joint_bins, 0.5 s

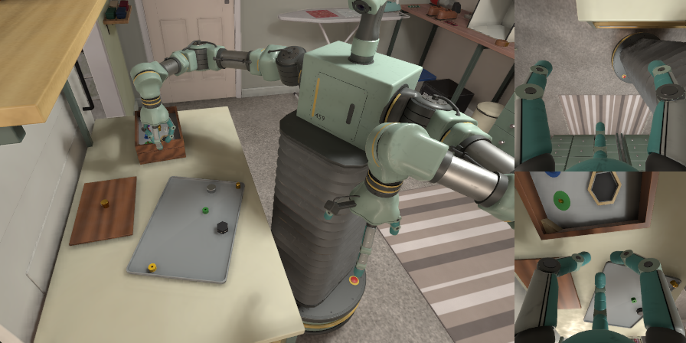R joints 66 74 -63 101 -135 117 49, 430 -472 121, 0 0 -100, -45 90 0, 34, tips 0 -25 146, 22 13 146, -22 13 147. L joints 102 60 -82 129 -117 124 -62, 363 269 240, 0 0 -100, 0 -100 0, 142, tips 0 82 147, 71 -41 147, -71 -41 147. Torso joints 390. Base. Camera 802 388 764, -53 -53 -66, -72 69 3

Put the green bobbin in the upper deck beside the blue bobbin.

141 89 114 160 117 142 119 62 128 128 128 128 128 128 128 128 128 128 128 128 128 128 128 128 255 128 128 128 128 128 128 128 128 128 128 128 128 128
